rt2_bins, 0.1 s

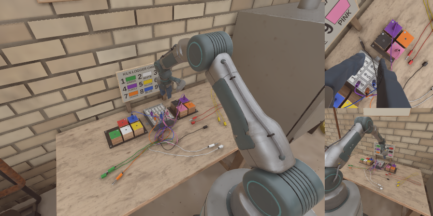R 728 -141 173, 12 -23 -97, -94 -33 -4, 36. Base. Camera 45 324 760, 66 -40 -64, -54 -84 -3

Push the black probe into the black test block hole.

0 127 135 125 124 126 145 153 128 128 128
